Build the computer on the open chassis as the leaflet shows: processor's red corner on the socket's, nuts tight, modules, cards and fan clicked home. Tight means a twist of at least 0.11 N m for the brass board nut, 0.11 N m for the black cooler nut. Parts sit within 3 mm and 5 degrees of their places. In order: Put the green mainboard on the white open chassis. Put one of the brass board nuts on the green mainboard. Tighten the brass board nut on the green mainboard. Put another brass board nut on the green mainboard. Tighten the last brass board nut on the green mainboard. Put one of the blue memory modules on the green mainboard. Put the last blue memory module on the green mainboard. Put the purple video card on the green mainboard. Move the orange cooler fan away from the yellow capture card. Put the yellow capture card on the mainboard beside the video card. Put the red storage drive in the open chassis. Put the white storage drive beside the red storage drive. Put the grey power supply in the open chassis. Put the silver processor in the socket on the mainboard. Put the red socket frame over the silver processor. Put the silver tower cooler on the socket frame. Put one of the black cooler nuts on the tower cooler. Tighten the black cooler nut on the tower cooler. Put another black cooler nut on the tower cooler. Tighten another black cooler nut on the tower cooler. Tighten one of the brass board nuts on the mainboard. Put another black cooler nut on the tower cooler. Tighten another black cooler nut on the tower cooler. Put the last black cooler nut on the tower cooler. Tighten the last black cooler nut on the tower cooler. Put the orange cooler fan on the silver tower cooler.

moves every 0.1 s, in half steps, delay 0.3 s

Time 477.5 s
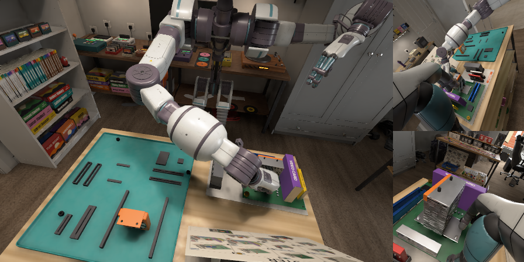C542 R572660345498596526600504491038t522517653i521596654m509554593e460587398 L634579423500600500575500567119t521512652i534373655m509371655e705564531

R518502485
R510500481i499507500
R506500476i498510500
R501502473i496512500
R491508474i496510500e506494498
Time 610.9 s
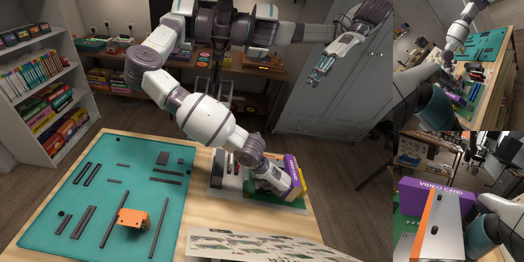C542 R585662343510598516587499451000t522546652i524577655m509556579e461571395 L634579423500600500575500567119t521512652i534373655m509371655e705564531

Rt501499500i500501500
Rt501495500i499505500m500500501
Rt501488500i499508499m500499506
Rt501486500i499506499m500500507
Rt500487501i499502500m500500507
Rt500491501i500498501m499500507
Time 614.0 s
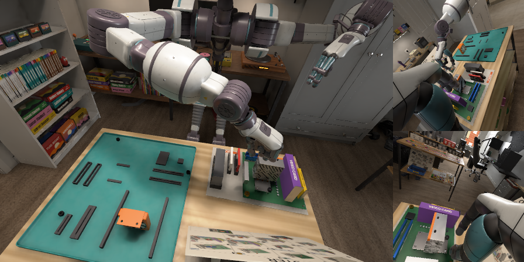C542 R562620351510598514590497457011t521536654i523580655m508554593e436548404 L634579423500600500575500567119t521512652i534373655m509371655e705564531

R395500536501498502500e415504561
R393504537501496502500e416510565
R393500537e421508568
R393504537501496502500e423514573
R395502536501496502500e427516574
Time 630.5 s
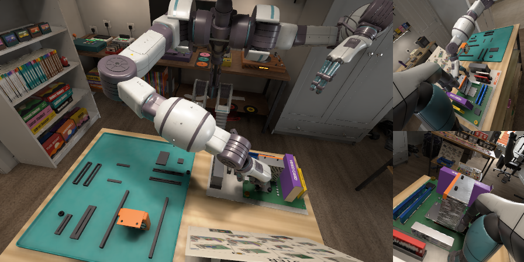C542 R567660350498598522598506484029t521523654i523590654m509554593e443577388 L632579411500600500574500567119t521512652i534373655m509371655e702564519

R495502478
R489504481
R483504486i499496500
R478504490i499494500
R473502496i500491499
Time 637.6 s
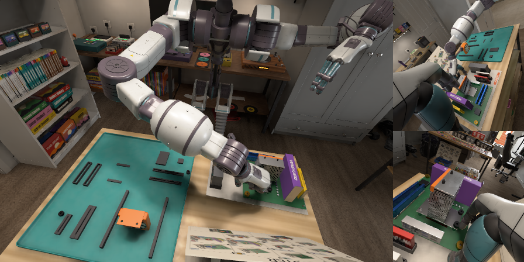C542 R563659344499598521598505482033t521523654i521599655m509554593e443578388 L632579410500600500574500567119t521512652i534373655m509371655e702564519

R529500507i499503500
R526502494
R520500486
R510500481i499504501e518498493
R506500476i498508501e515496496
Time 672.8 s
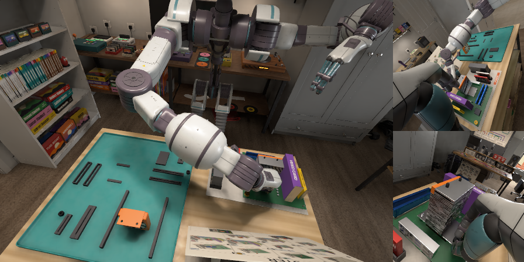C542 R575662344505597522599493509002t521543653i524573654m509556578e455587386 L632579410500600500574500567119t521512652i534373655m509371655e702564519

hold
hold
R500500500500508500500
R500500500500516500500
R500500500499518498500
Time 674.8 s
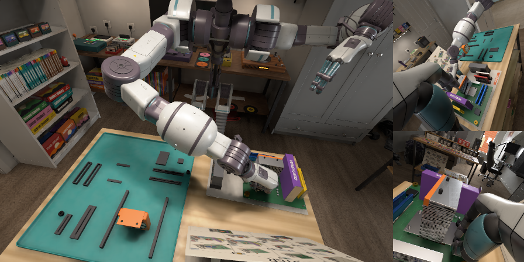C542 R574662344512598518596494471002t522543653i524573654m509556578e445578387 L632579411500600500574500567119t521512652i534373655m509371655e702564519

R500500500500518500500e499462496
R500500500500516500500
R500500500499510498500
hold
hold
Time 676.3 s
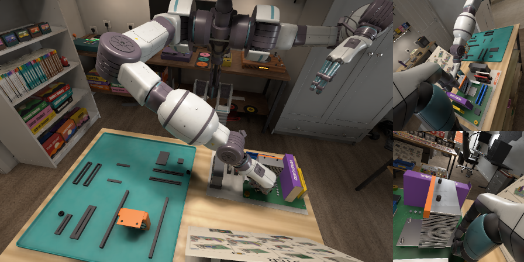C542 R574662344517598515584494447002t521543653i524573654m509556578e447560385 L632579411500600500574500567119t521512652i534373655m509371655e702564519

R500500500500518500500
R500500500500518500500
R500500500500512500500
hold
hold
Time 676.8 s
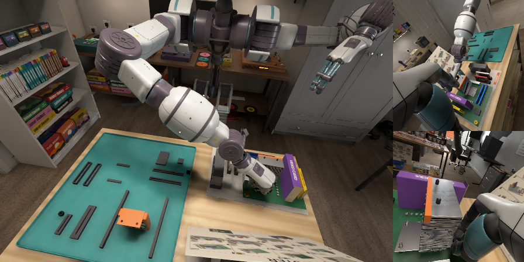C542 R574662344518598513578494438002t522543653i524573654m509556578e447557385 L632579411500600500574500567119t521512652i534373655m509371655e702564519

hold
Rt501510497i501491497
Rt500501500i500500501
Rt500499500i500501500
hold
Rt501500499i500501499
Rt501500500
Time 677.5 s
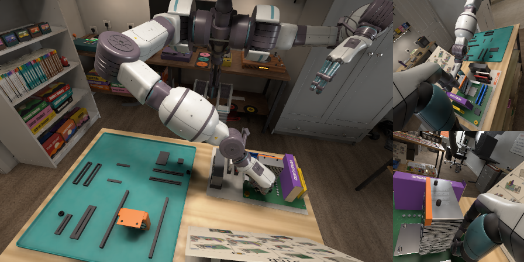C542 R574662344518598512576494435004t522541654i524574655m509556578e446560386 L632579411500600500574500567119t521512652i534373655m509371655e702564519

Rt501498500i500503500
hold
R500500500497498500500i500501500
R500498500497492500500t500499500m500500502
R500498500497484500500t499499500m500500505
R502496499497476500500i499501501m500499507e513482497
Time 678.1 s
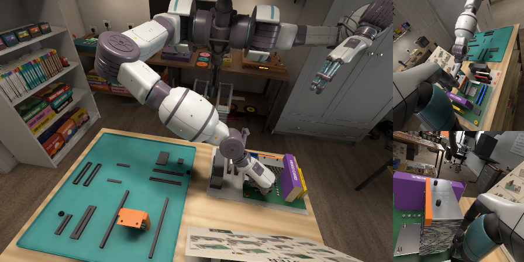C542 R574662344518598512576494435008t522538654i524577655m509556578e446560386 L632579411500600500574500567119t521512652i534373655m509371655e702564519

R502498499497470503500t499500500m500498510e500518500
R503498500497466503500i500501500m500499506
R502500499496464501500m500501504
R502500499497464500500m500500503
R500500500498466501500m500500503e501560504
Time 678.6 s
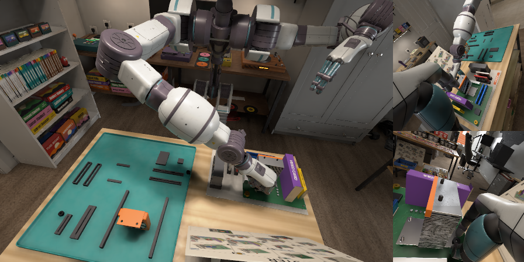C542 R574661344515598512588493452008t522538654i523578655m509554587e447558385 L632579411500600500574500567119t521512652i534373655m509371655e702564519

R503500500498466501500
R503498500498464501500m500500502
R503502500498464501500
R502500499498464501500e529528497
R502502499498464501500
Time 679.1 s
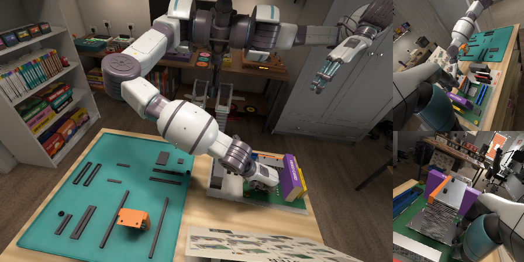C542 R575661344510598514598492484008t522538654i524578655m509555592e446575387 L632579411500600500574500567119t521512652i534373655m509371655e702564519

R503502497498466501500
R503504500500466503500
R503502500501470502500
R502500499501484502500
hold
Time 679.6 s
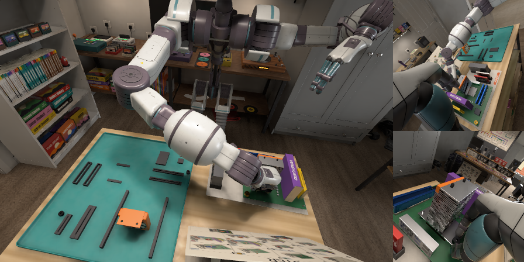C542 R575661344505599515598493517008t521538654i524578655m509555593e453584386 L632579410500600500574500567119t521512652i534373655m509371655e702564519

hold
hold
Rt500504500i500498500
Rt500506499i500496500
hold
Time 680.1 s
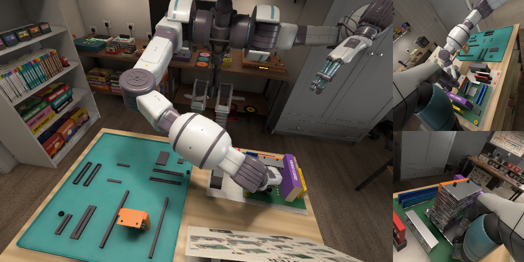C542 R575661344503599516596493527008t521538654i524578655m509555593e459586385 L632579411500600500574500567119t521512652i534373655m509371655e702564519

Rt500501500i500496500
R500500500i501496500
Rt500503499i500498499
Rt501511497i502492497m500500497
Rt501518495i502486495m500499496
Rt502519493i503484494
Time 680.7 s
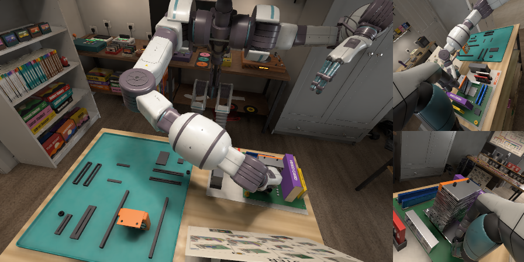C542 R575661344503599516596493527004t522540654i524574655m509555593e459586385 L632579411500600500574500567119t521512652i534373655m509371655e702564519

R498500501t502518494i503483494m500500496
R500502503500502500500t502518494i503483494m500500496e497494500
R500500503500510500500m500500496e487490500
R500500503500516500500m500500496e481490503
R498500501500518500500
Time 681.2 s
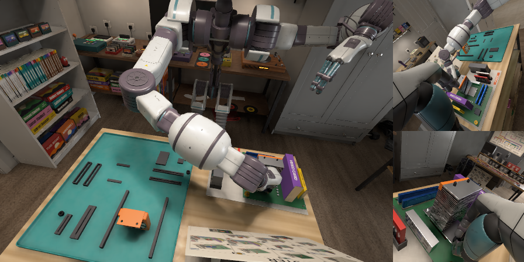C542 R575661344503599516596493527000t522543653i525573654m509554588e459586385 L632579410500600500574500567119t521512652i534373655m509371655e702564519

R500500500499514498500m500500496
R501500502499508498500
Rt504518494m500500497
hold
Rm500501498
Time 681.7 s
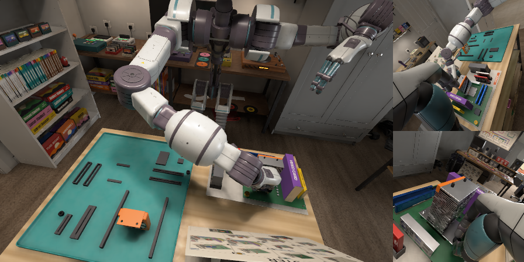C542 R575661344505599515599493514000t520543653i525573654m509554581e454584386 L632579411500600500574500567119t521512652i534373655m509371655e702564519

R500500500500502500500
R500500500500510500500
R500500500500516500500
R500500500500518500500t506518494m500501500
R501500502500514500500
R500500500500508500500
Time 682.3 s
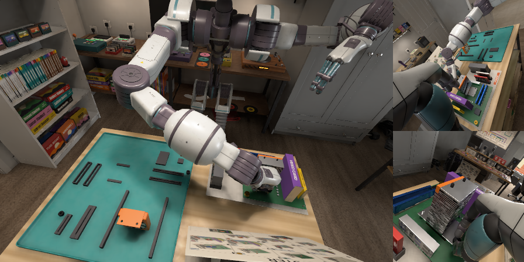C542 R575661344505599515599493511000t520543653i525573654m509555579e453584386 L632579410500600500574500567119t521512652i534373655m509371655e702564519

hold
hold
R500500500500508500500e494488499
R500500500500516500500e489480499
R500500500500518500500
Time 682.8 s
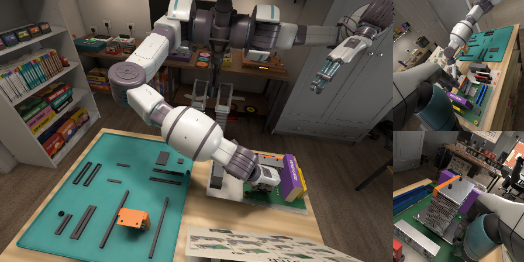C542 R575661344506599515600494500001t520543653i525573654m509556579e450582387 L632579410500600500574500567119t521512652i534373655m509371655e702564519

R500500500500516500500
R500500500500510500500
Rt508518494
hold
hold
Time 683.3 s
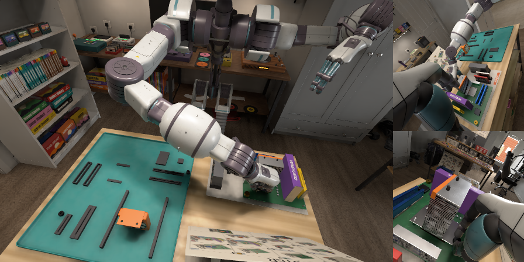C542 R575662344508599514599494489001t520543653i525573654m509556579e448578386 L632579411500600500574500567119t521512652i534373655m509371655e702564519

R501500502500508500500
R501500502500516500500
R500500500499520498500e493468498
R498500501499518498500
R498500501500510500500i501485495
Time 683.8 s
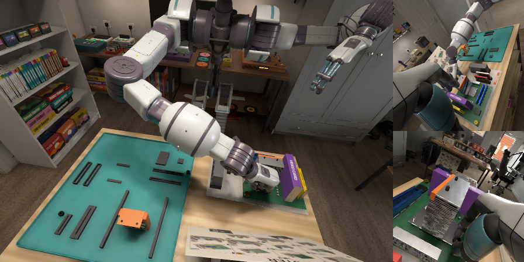C542 R575662344508599514599494485001t521543653i525573654m509556579e448577386 L632579410500600500574500567119t521512652i534373655m509371655e702564519

hold
hold
R500500500500508500500
R500500500500516500500
R501500502500520500500
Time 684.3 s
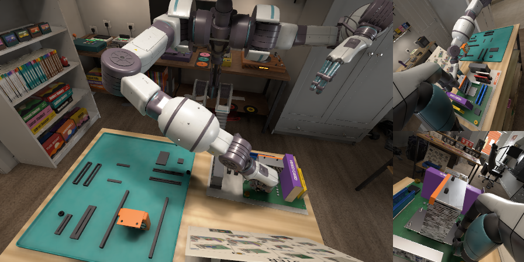C542 R574662344510599512596494474001t521543653i524573654m509556579e446571386 L632579411500600500574500567119t521512652i534373655m509371655e702564519

R501500502500518500500e510450494
hold
R500500500500504500500
hold
hold
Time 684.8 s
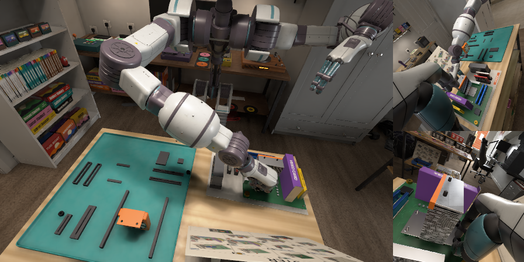C542 R574662344511599511593494463001t521543653i524573654m509556579e447563385 L632579411500600500574500567119t521512652i534373655m509371655e702564519

R502500499498508501500e504486499
R500500500500516500500e509474498
R500500500500518500500e504474499
R500500500500518500500
Rt509518494
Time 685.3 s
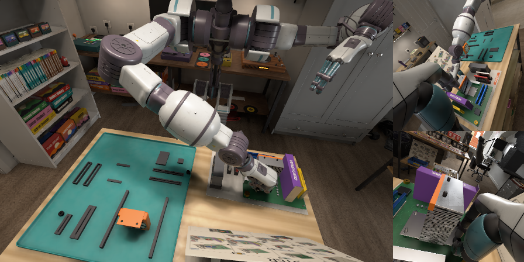C542 R574662344511599511591494459001t521543653i524573654m509556579e448561385 L632579410500600500574500567119t521512652i534373655m509371655e702564519

hold
hold
hold
Rt504509498i501492498
Rt499500500i500499500
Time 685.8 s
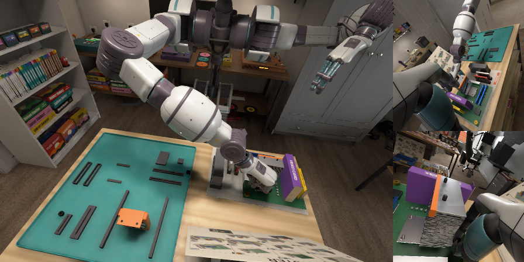C542 R574662344512599509586494450001t521543653i524573655m509556579e449557385 L632579410500600500574500567119t521512652i534373655m509371655e702564519

Rt500499500i500501500
hold
Rt501500500i500501500
Rt501499500i500501500
Rt501498500i499502500
hold
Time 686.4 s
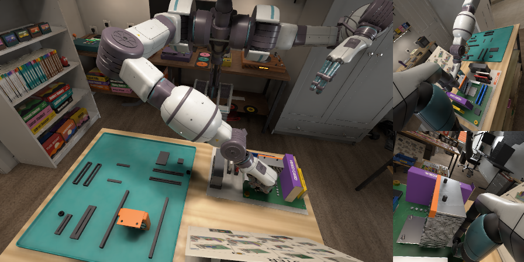C542 R574662344512599509586494449004t520541653i524575655m509556579e449557385 L632579410500600500574500567119t521512652i534373655m509371655e702564519

hold
Ri500501500m500498504
R500500500499496498500m500499504
R500498500499490498500t501499500m500499509e491518502
R500498500499488498500m500500506
Rm500500504
Rm500500503
hold
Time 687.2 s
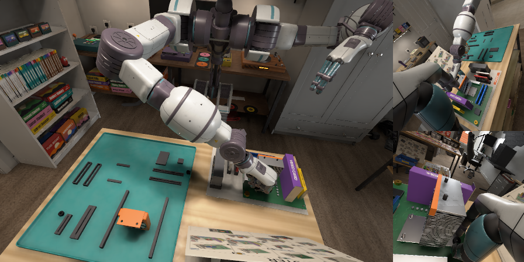C542 R574661344513599509588493452007t521539653i524578655m509555583e448558385 L632579411500600500574500567119t521512652i534373655m509371655e702564519

Rm500500503
R500490500t500496500i499504500m499500503
R500474500
R500448500m500500502
R500420500e490450506
